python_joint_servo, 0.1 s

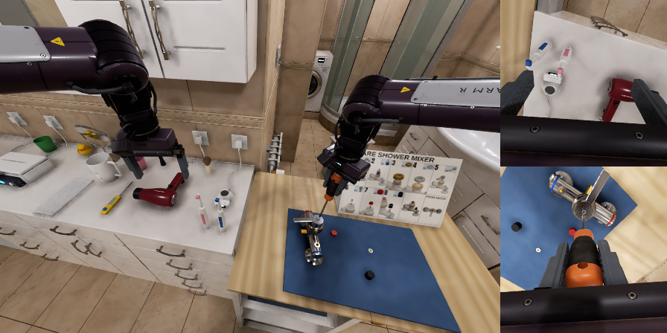R joints 132 38 -135 98 -70 29 -162, 512 -249 316, 0 -1 -100, 83 56 0, 31. L joints 144 35 -133 101 -76 39 144, 486 225 401, 0 0 -100, 0 100 0, 110. Torso joints 832. Base. Camera 141 -1 731, 75 0 -66, 0 -100 0
right.servo_j([2.308, 0.657, -2.352, 1.708, -1.220, 0.512, -2.825])
right.gripper.move(0.031)
left.servo_j([2.508, 0.617, -2.318, 1.758, -1.331, 0.686, 2.510])
left.gripper.move(0.110)
torso.move(0.832)
base.move(0.000, 0.000, 0.000)

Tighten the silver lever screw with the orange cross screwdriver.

right.servo_j([2.301, 0.659, -2.351, 1.707, -1.213, 0.509, -2.823])
right.gripper.move(0.022)
